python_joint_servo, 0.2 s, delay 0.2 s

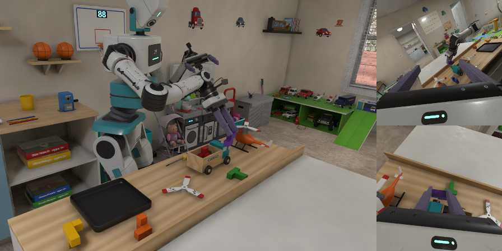R joints 65 41 -73 113 -148 96 87, 557 -223 163, 59 -25 -77, -39 -92 -1, 46. L joints 6 21 32 137 -80 86 -47, 379 172 373, 48 -87 -11, -84 -42 -33, 128. Torso joints 367. Base. Camera 547 -1340 574, -15 93 -34, 98 18 6
right.servo_j([1.131, 0.717, -1.280, 1.973, -2.578, 1.668, 1.518])
right.gripper.move(0.046)
left.servo_j([0.100, 0.371, 0.564, 2.397, -1.402, 1.495, -0.819])
left.gripper.move(0.128)
torso.move(0.367)
base.move(0.000, 0.000, 0.000)

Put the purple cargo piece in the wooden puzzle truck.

right.servo_j([1.208, 0.867, -1.447, 2.254, -2.516, 1.818, 1.834])
right.gripper.move(0.036)
left.servo_j([0.100, 0.372, 0.564, 2.397, -1.404, 1.494, -0.818])
